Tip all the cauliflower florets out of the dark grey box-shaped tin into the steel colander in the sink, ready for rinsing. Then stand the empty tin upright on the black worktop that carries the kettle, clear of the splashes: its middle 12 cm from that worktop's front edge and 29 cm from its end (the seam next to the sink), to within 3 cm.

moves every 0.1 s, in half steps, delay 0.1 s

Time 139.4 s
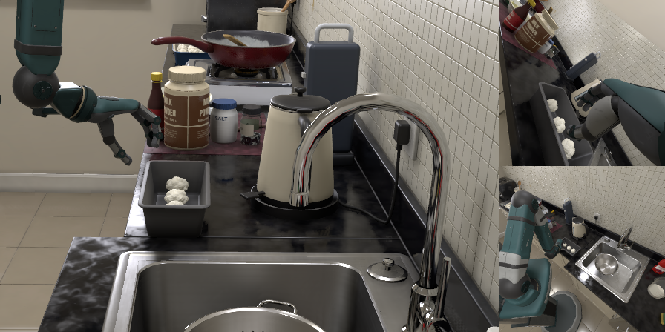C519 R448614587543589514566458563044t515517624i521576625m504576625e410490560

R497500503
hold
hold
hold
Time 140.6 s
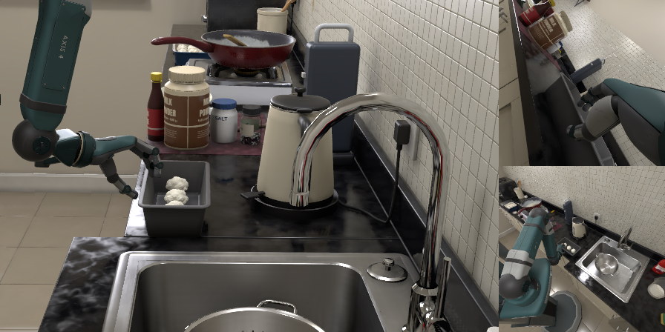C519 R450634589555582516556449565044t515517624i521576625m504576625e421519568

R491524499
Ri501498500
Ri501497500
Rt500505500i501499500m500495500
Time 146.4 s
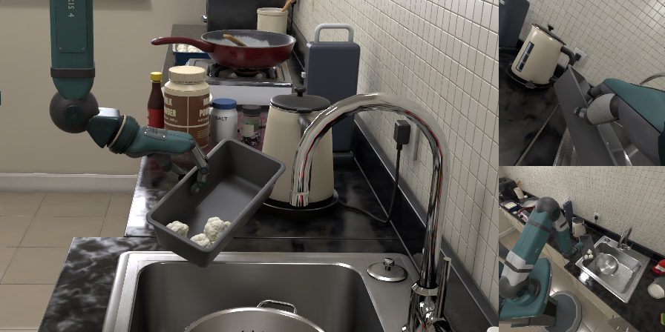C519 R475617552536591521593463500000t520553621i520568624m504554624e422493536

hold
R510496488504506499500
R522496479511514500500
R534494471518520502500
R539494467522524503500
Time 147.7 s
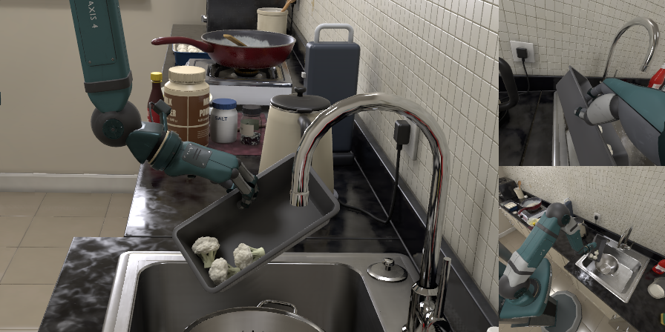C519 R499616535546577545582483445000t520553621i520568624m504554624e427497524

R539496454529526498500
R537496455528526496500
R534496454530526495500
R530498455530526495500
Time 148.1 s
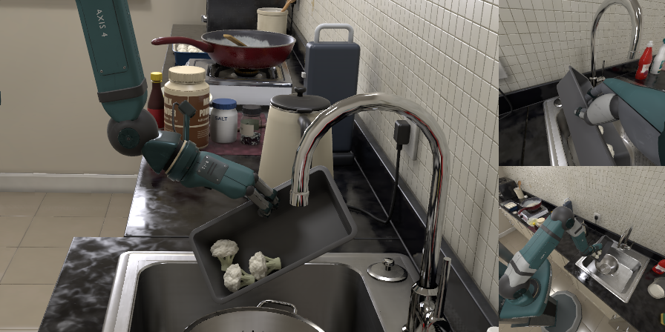C519 R507615527555566551570497429000t520553621i520568624m504553624e429501520

R528498454530526495500
R524500455530526495500
R520498456530524494500
R515498458529524492500
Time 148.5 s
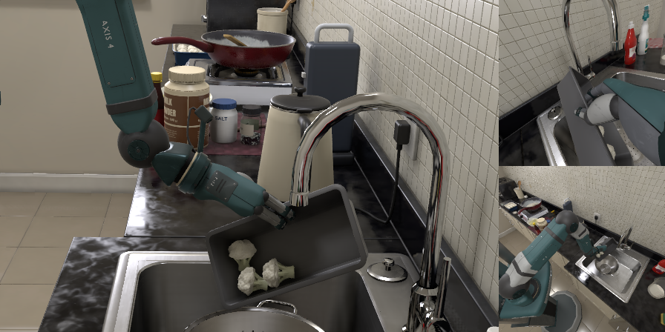C519 R513615519566552554556512418000t520553621i520568624m504553624e430504516

R511498460528524490500
R508498459528522490500
R507500459528522490500
R505500460528520490500
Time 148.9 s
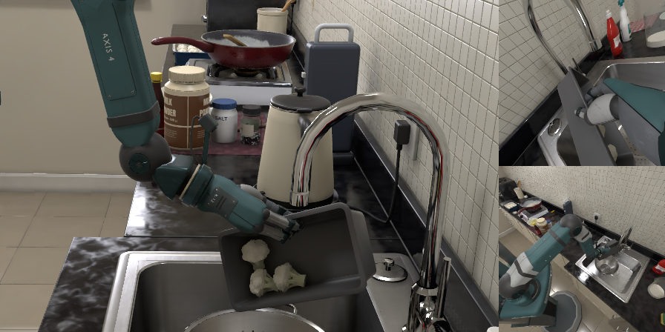C519 R516615511577537552544527414000t520553621i520568624m504553624e431508512

R501502461526520489500
R500502464526518489500
R496504465525518487500
R494504466525518487500t488521486i501487496m501484490
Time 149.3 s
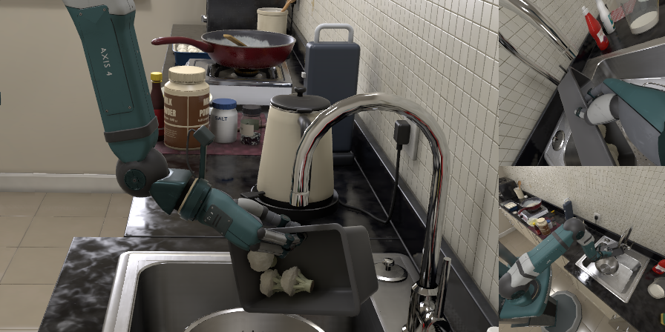C519 R517615504586521546536540415000t520553621i520568624m504553623e432512509

R490506465524516485500
R486506467524516483500
R482510468524516483500m500486491
R482510468524514483500
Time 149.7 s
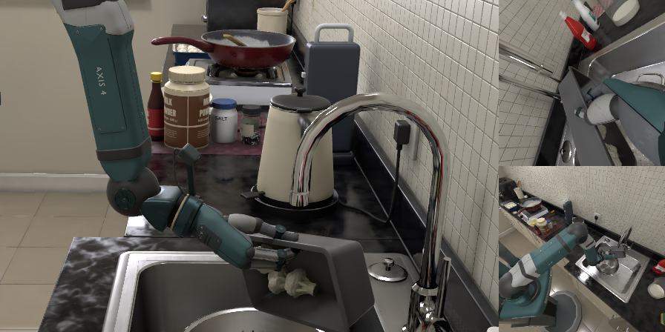C519 R515616497592504538531551420000t521553621i520568624m505554624e434517506

R483512470525514482500
R483512470525514480500
R481512471523512481500
R480512473524512483500
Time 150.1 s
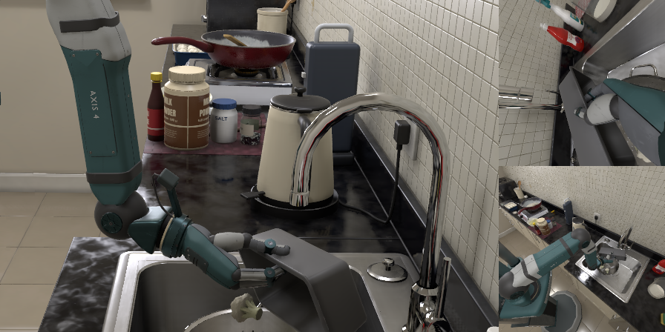C519 R511618490595487529531560426000t521553621i520568624m506554624e435524503

R483512476520510484500
R487510481517508488500
R491506488510504492500
R496500495
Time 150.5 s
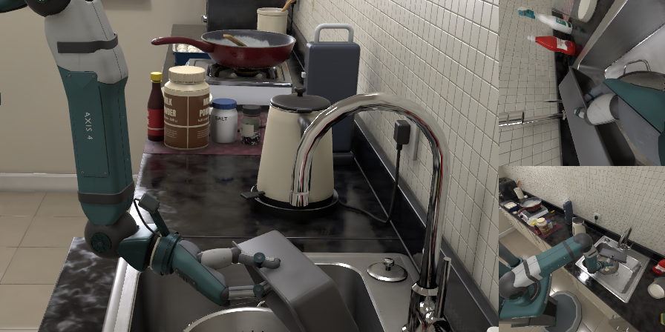C519 R509620486595476521532566432000t521553621i520568624m506554624e435529501

hold
hold
hold
hold
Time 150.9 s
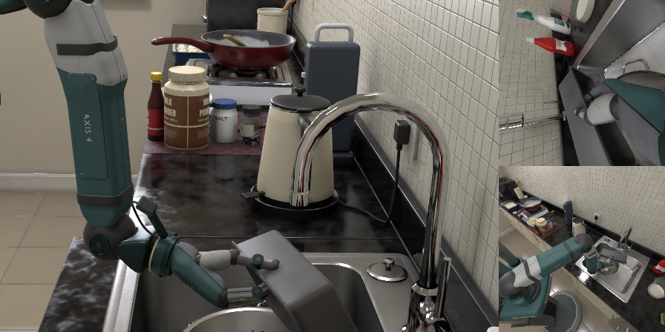C519 R509620486595476521532566432000t521553621i521568624m506554624e435529501

hold
R499498503
R499498503501500497500
hold
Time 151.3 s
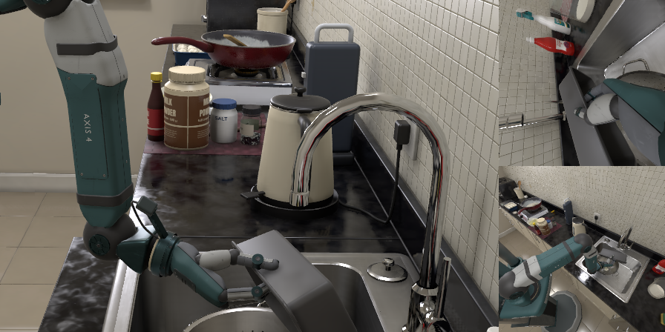C519 R509620486595475521532566432000t521553621i520568624m506554624e435529501

R500498500
hold
hold
hold
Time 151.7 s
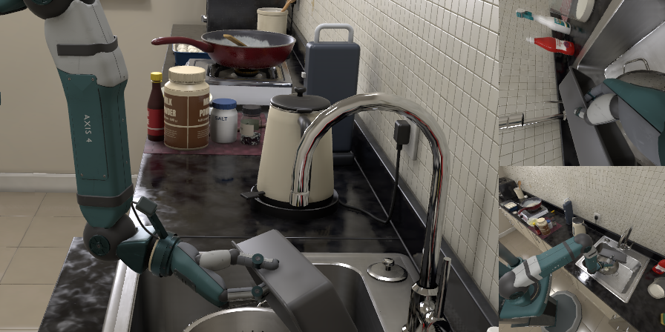C519 R509620486595475521532566432000t521553621i521568624m506554624e435529501

hold
hold
hold
R479486506493498505500
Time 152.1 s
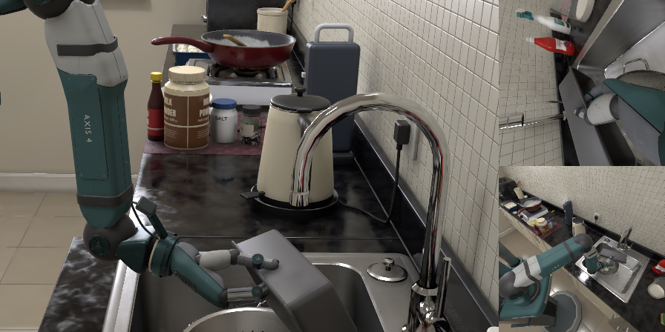C519 R509620486595475521532566432000t521553621i521568624m506554624e435529501

R455474510487498511500
R435460515481496518500
R427454520477494519500
R423448528474490522500
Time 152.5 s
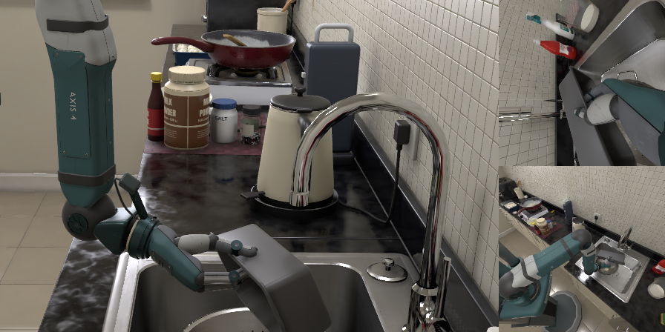C519 R497614489596489526527561425000t521553621i520568624m506554624e432517501

R423444534472488523500
R430444540472486523500
R437446544471482521500
R449450548473480520500
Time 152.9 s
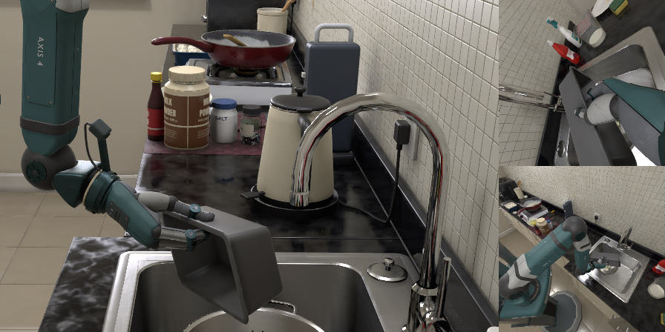C519 R482605496593511535525549417000t521553621i520568624m506554624e425499503

R460454553473478520500
R469460556475476518500
R476464558474474516500
R485470559473472514500
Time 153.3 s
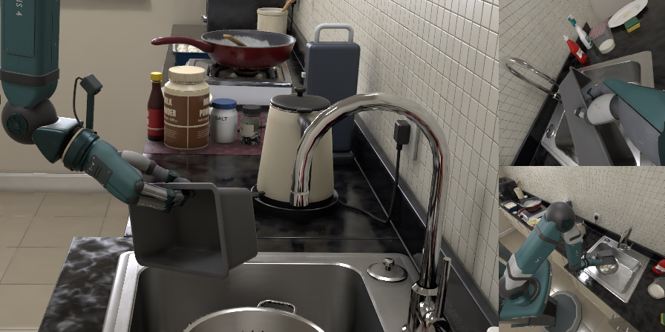C519 R475597507584531545533537413000t521553621i520568624m506554624e417485509

R490474561475470513500
R495480562474470511500
R497484561476470511500
R497488563476470509500
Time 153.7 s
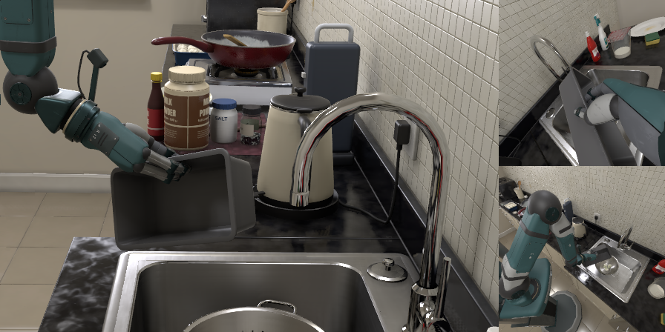C519 R473594519570547553547525416000t521553621i520568624m506554623e410477516

R497490563476468509500
R497494563475468507500
R497496563476468504500
R493498564476468504500
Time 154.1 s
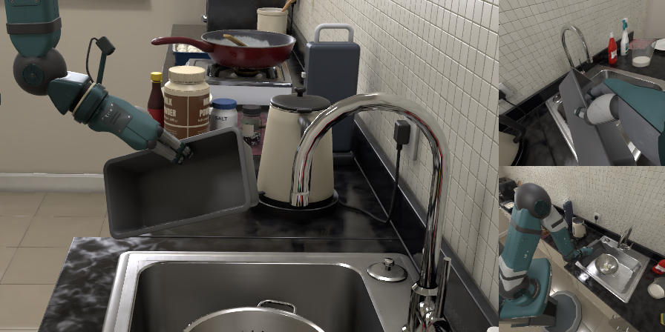C519 R471594531555560558564514424000t521553621i520569624m506554623e407474522

R491498563475468503500
R487500564477468502500
R485502563477468500500
R483504564477466500500
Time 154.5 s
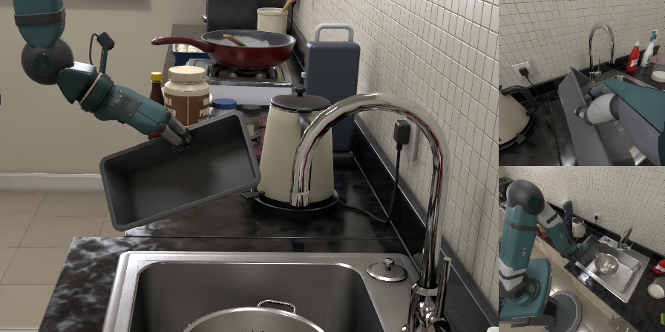C519 R469595544541571557579503439000t521553621i520569624m506554623e405473528

R480506563477466500500
R478508563478466497500
R478508561478468497500
R477510559479466495500
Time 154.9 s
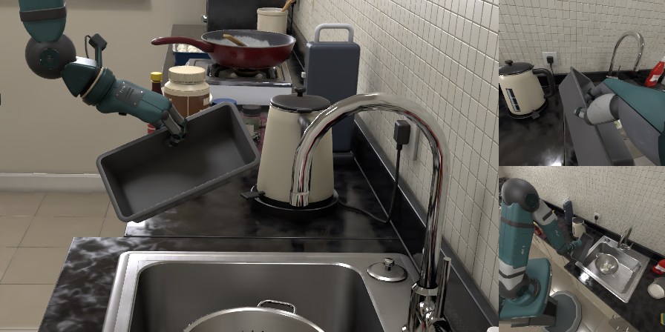C519 R464597557529580553591494460000t521553621i520568624m506554623e404473533

R475510560479466495500
R471512560479466495500
R471512560478466493500
R470512558480466492500
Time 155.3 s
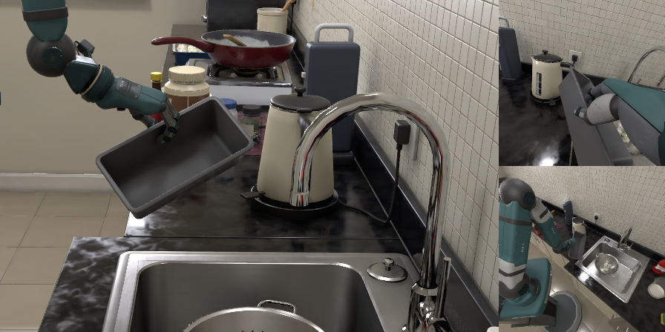C519 R458600568520587546598486484000t521553621i520569624m506554623e403474540

R470512558479466490500
R467514557481466490500
R467516555481466488500
R469516554481466488500
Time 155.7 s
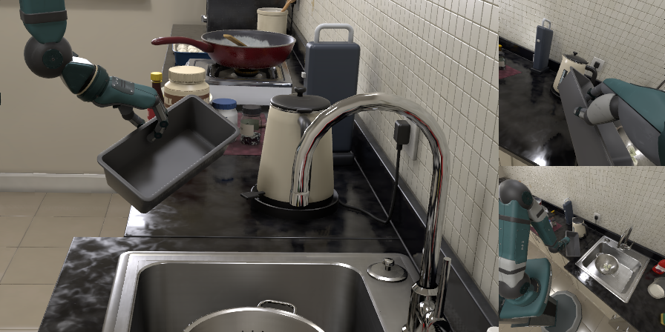C519 R452604579516591537597479510000t521553621i520568624m506554623e403476547

R473518555483468487500
R476518556482468485500
R480520556482468485500
R485520559481468483500
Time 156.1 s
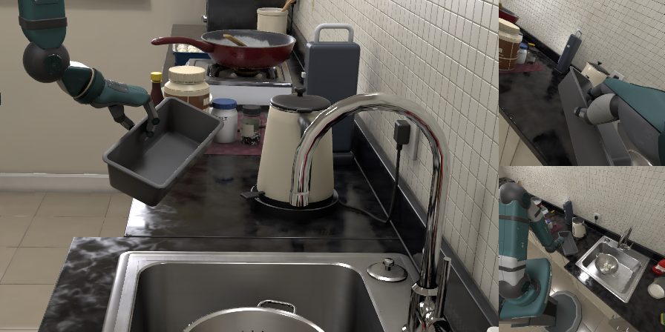C519 R447608590517594529590473535000t521553621i520568624m506554623e403480555

R490520559483468483500
R493520558483470483500
R496522555481470482500
R500522553480470480500
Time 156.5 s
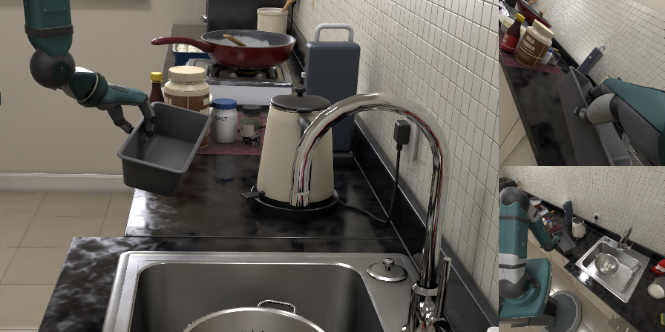C519 R446613602523595521576469557000t521553621i520568624m506554624e404485562

R503522556482470479500
R508528563484472480500
R513534572486474479500
R521540575491480486500
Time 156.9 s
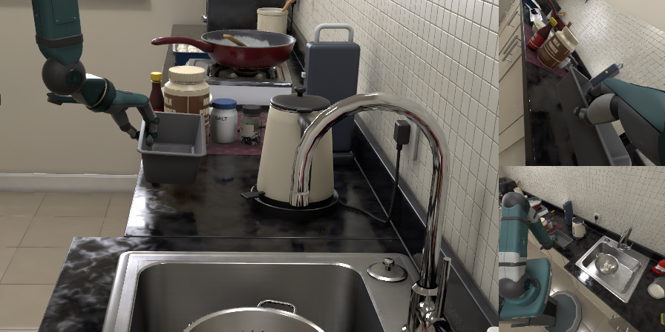C519 R448620614532594515558468575000t521553621i521568624m506554624e404493570

R528542577497486491500
R533540569500492494500
R532536559502496495500
R526534544502496495500
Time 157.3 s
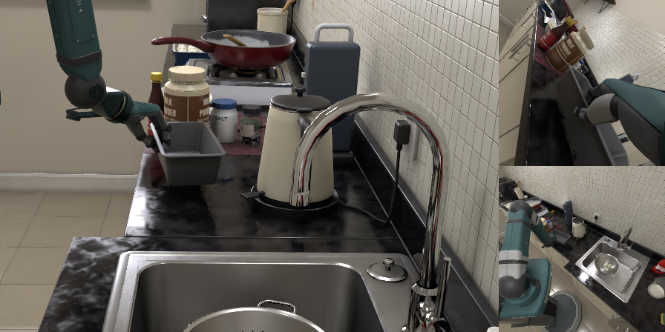C519 R454629629535592516551467580000t521553621i521568624m506554624e407504577

R517534530
R507532514
R499528504
R497516499
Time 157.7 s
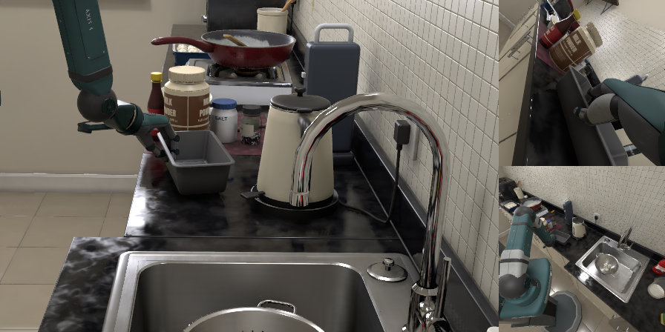C519 R456636633535592517549467580000t521553621i521568624m506554624e408512580

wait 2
R499498498499500498500
hold
R499500498500500500500t494511494i501494498m499492496
R501500497t500499500i500499500m500499500
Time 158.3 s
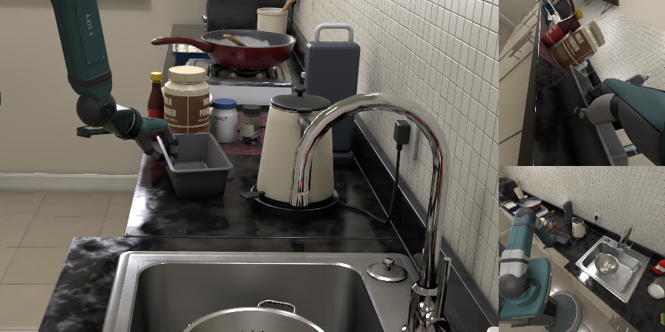C519 R456637633535592517549466580000t521553621i521568624m506554624e408513580

Rt500498500i500502500m501502500
Rt499495500i500504500m501504499
Rt496480502i500511501m500511500
Rt494469503i500518501m500518500
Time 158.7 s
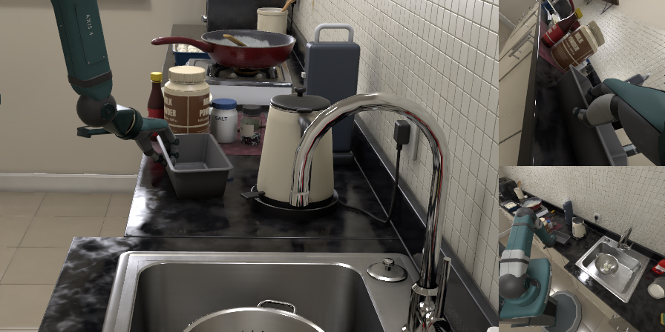C519 R456637633536592517549466580006t521546621i521574625m506560624e409513580

Rt494473503i500511501m499515501
Rt496486501i500501500m498508501
Ri500493500
Ri500491500
